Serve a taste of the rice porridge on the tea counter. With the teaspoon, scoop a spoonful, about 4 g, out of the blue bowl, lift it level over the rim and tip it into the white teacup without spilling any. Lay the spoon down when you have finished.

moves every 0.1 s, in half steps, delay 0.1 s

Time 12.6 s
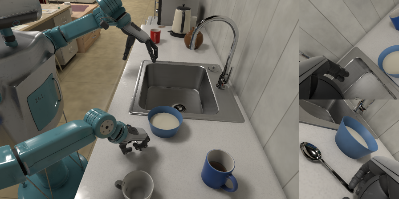C539 R487643353499600500590501543010t518529606i518565607m506544574e410589295 L489587421500600500400500509096t515512623i521394624m504394625e445565489

R500512500
R500512500
R500512500i500500501
R500500500500500500500
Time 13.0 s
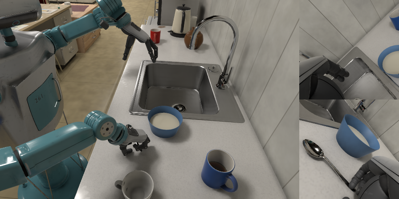C539 R487645353500600500590500543010t518529606i518565606m506544574e410589295 L489587421500600500400500509096t515512623i521394624m504394625e445565489

hold
hold
hold
hold
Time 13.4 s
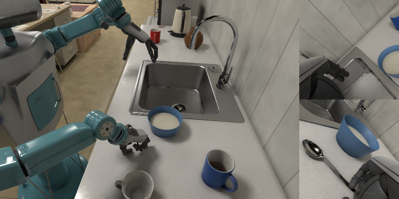C539 R487644353500600500590500543010t518529606i518565608m506544574e410589295 L489587421500600500400500509096t515512623i521394624m504394625e445566489

hold
R500496500i499501501
R501488502
R509484508500502500500
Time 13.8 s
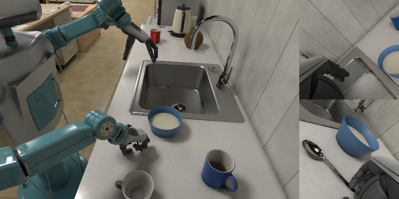C539 R487644353500600500590500543010t518529606i517565608m506544574e410589295 L489587421500600500400500509096t515512623i521394624m504394625e445566489

R516486516500504500500i500499499
R518492515500504500500
R513496511
R507498505500502500500
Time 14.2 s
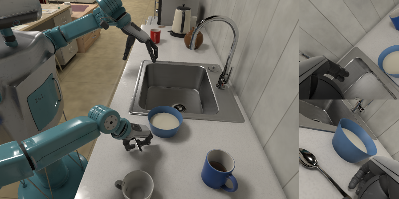C539 R490641356500600500591500541010t518529606i517565608m506544574e413588297 L489587421500600500400500509096t515512623i521394624m504394625e445565489

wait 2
R500500500
hold
R499504503
R500508504500498500500
R502510503
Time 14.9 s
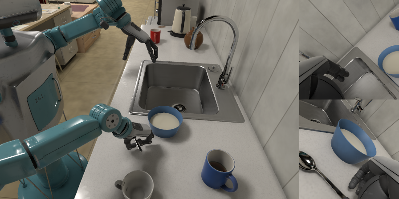C539 R490641356500600500591500541010t518529606i517565608m506544574e414588298 L489587421500600500400500509096t515512623i521394624m504394625e445565489

R501510502
R500512500
R500512500
R500512500
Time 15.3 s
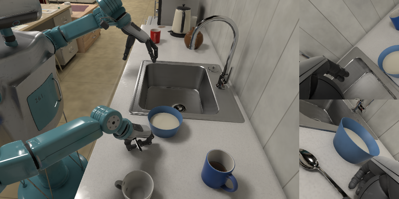C539 R490644357500600500591500542010t518529606i517565608m506544574e415589298 L489587421500600500400500509096t515512623i521394624m504394625e445566489

R500512500
R500512500
R500500500
Ri500500501
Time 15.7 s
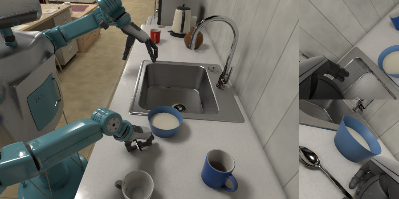C539 R491645357500600500591500542010t518529606i518565607m506544574e415590298 L488586421500600500400500509096t515512623i521394624m504394625e445565489

R500500500
hold
hold
hold
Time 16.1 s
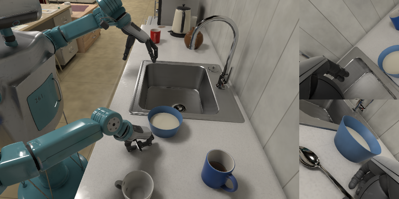C539 R491645357500600500591500542010t518529606i518565608m506544574e415590298 L489587421500600500400500509096t515512623i521394624m504394625e445566489

Rt500504500i500496500
Rt500505500i500495500
hold
Ri501495500
Ri501495500
Rt500501500
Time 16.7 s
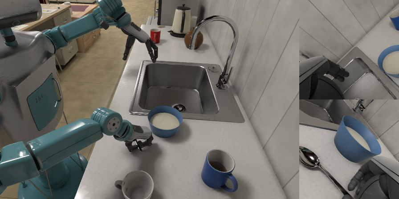C539 R491645357500600500591500542003t518534606i518560608m506544574e415590298 L489587421500600500400500509096t515512623i521394624m504394625e445566489

Rt500502500i500495500
Rt500503500i500495500
Rt500503500
Rt500500499i500499499
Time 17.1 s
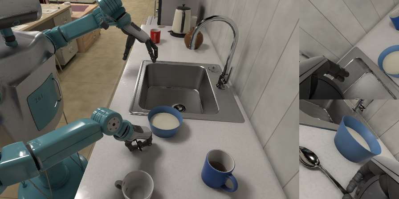C539 R491645357500600500591500542000t517535607i519555608m506543574e415590298 L489587421500600500400500509096t515512623i521394624m504394625e445565489

Rt501502498i501498498m500500499
Rt501504497i501496497m500500497
Rt500502498i500497498
R500502500t500503499m500500497
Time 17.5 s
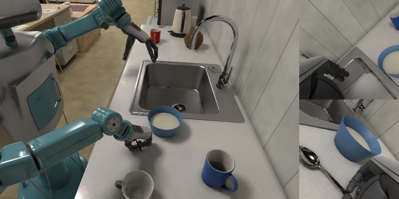C539 R491645357500600500591500542000t518535606i519555607m506544573e415590298 L489587421500600500400500509096t515512623i521394624m504394625e445566489

Rm500500497
R500502500m500500497
hold
R500504500m500500498
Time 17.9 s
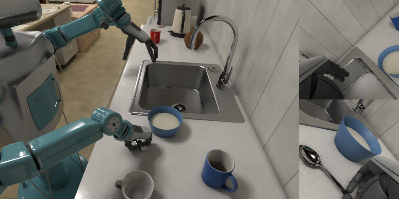C539 R491645357500600500591500542000t518535606i519555607m506544569e415590298 L489587421500600500400500509096t515512623i521394624m504394625e445565489

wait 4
Rm499498499
hold
Rm500498499
Rm500498499
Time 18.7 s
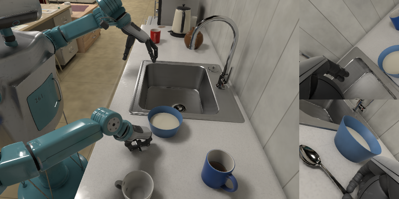C539 R491645357500600500591500542000t518535606i519555607m506542566e415590298 L489587421500600500400500509096t515512623i521394624m504394625e445566489

Rm500498500
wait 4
R500498500
R500492500
R500480500
R500470500m500499501
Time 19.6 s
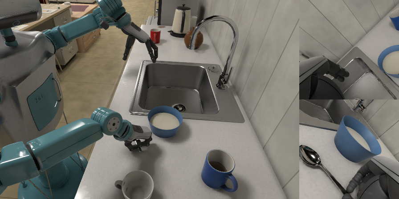C539 R490644357499600500591500542000t518535606i519555607m505540566e415590298 L489587421500600500400500509096t515512623i521394624m504394625e445566489

R500464500
R500462500
R500468500m500499501
R500480500
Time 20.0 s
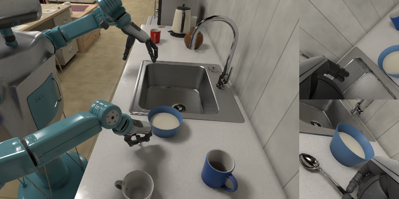C539 R490637357500600500591500542000t518536606i519555607m505539567e414587298 L489587421500600500400500509096t515512623i521394624m504394625e445565489

Rm500499501
hold
R500500500
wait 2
R498500497500504500500 L498500508
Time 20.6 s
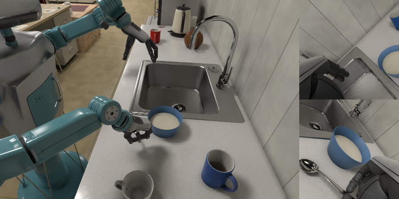C539 R490635357500600500591500542000t518536606i519555607m505538568e414586298 L489587421500600500400500509096t515512623i521394624m504394625e445566489

R496500493500508500500 L495498519
R492500486500514500500 L488496536
R486500480500522500500 L483494551
R478502473500530500500 L477494568
